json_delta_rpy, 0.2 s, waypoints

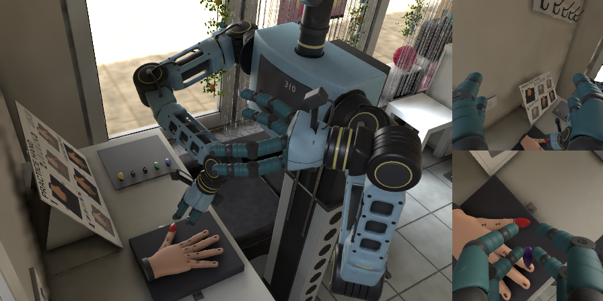R 368 -18 999, 28 -31 -91, -72 -69 1, 22, tips 19 -19 132, 19 19 131, -19 13 132, -19 -13 132. L 411 232 1451, 61 -79 -10, -78 -62 11, 112, tips 19 66 131, 19 -66 131, -19 -66 131, -19 66 131. Base. Camera 695 618 1804, -44 -63 -63, -85 53 6

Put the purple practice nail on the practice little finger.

{"right": {"position": {"x": 1.6, "y": 116.1, "z": -2.2}, "rotation": {"roll": 1.0, "pitch": 0.0, "yaw": 17.5}, "index": {"index_x": 0.0, "index_y": 0.0, "index_z": 0.1}, "middle": {"middle_x": 0.0, "middle_y": -6.3, "middle_z": -1.8}, "ring": {"ring_x": 0.0, "ring_y": 7.0, "ring_z": -2.3}}, "left": {"position": {"x": 0.0, "y": -0.3, "z": 0.1}, "rotation": {"roll": 0.0, "pitch": -0.1, "yaw": -0.1}}, "base": {"forward": 0.3, "left": -0.5, "turn_left": 0.1}}
